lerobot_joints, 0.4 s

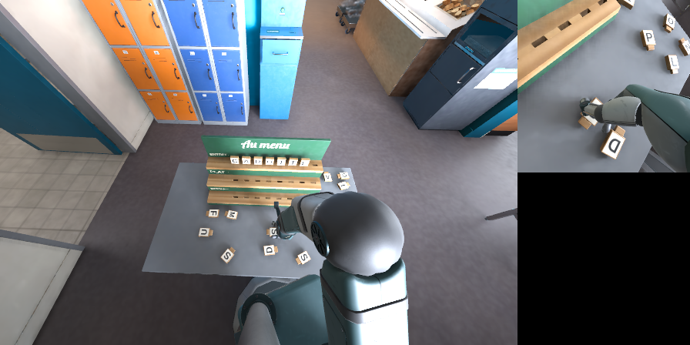R joints -82 41 127 12 103, 85 383 31, -56 21 -80, 74 -29 -60, 0, tips 64 51 108, 21 42 63, 5 41 112. Torso joints 710. Base. Head 70 58. Camera -36 239 828, 18 50 -84, 94 -34 0
{"j1.pos": -81.9, "j2.pos": 41.1, "j3.pos": 126.9, "j4.pos": 12.3, "j5.pos": 103.0, "grip.pos": 0, "thumb_x.pos": 63.6, "thumb_y.pos": 50.9, "thumb_z.pos": 108.5, "index_x.pos": 21.1, "index_y.pos": 42.2, "index_z.pos": 63.3, "middle_x.pos": 4.8, "middle_y.pos": 41.1, "middle_z.pos": 111.9, "t1.pos": 710.2, "forward.pos": 0.0, "left.pos": 0.0, "turn_left.pos": 0.0, "pan.pos": 69.9, "tilt.pos": 57.6}

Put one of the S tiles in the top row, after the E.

{"j1.pos": -82.0, "j2.pos": 44.6, "j3.pos": 125.6, "j4.pos": 10.1, "j5.pos": 103.2, "grip.pos": 0, "thumb_x.pos": 63.5, "thumb_y.pos": 50.7, "thumb_z.pos": 108.9, "index_x.pos": 21.1, "index_y.pos": 42.2, "index_z.pos": 63.4, "middle_x.pos": 4.8, "middle_y.pos": 41.0, "middle_z.pos": 111.7, "t1.pos": 710.3, "forward.pos": 0.2, "left.pos": 0.0, "turn_left.pos": 0.0, "pan.pos": 69.8, "tilt.pos": 57.6}
